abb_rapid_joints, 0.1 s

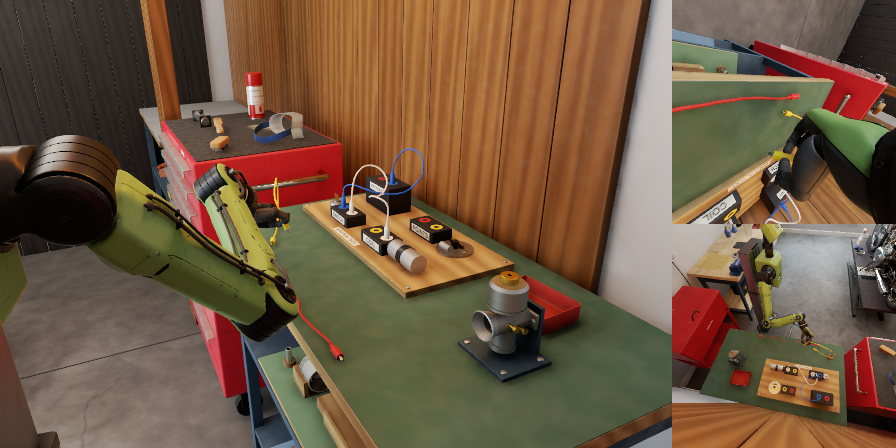R joints 15 38 111 -87 -56, 518 -480 86, 12 -93 -35, 81 30 -50, 0, tips 17 36 105, 18 58 107, 6 45 63, -10 43 55. Torso joints 647. Base. Camera -553 -326 518, 90 -22 -38, -25 -97 -3
MoveAbsJ [15.0,38.4,111.4,-86.6,-56.0], vmax, fine, tool0;
g_MoveTo 0.4;
Set_thumb [17.3,36.4,105.4];
Set_index [18.3,58.4,107.4];
Set_middle [6.5,45.0,62.6];
Set_ring [-10.5,43.4,55.3];
Set_torso [647.0];
Set_base [0.0,0.0,0.0];

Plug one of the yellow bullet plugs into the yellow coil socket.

MoveAbsJ [15.6,38.5,111.8,-87.5,-56.2], vmax, fine, tool0;
g_MoveTo 0.0;
Set_thumb [18.2,39.8,104.1];
Set_index [18.7,53.7,105.2];
Set_middle [6.5,45.1,63.2];
Set_ring [-10.4,42.8,55.3];
Set_torso [620.0];
Set_base [0.1,0.0,0.0];
